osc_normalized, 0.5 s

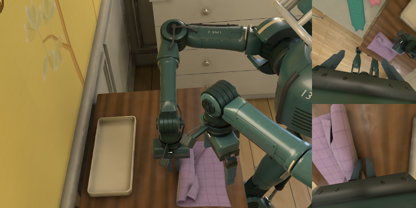R 450 -109 25, 0 0 -100, 93 -36 0, 13. L 400 116 300, 0 0 -100, 0 -100 0, 110. Base. Camera 673 676 1103, -17 -70 -69, -94 33 -10

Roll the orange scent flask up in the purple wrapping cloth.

[-0.189, 0.080, 0.137, 0.000, 0.000, 0.000, 0.77, 0.000, 0.000, 0.000, 0.000, 0.000, 0.000, -1.00, 0.000, 0.000, 0.000]
